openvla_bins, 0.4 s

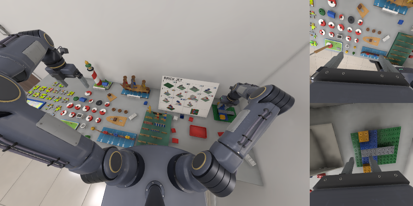R 550 35 843, 1 56 83, 98 18 -13, 46. L -428 -97 560, 0 57 82, 100 5 -3, 110. Base. Camera 805, 0 -56 -83

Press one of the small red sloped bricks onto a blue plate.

75 174 99 127 135 141 106 128 128 128 128 128 128 255 128 128 128
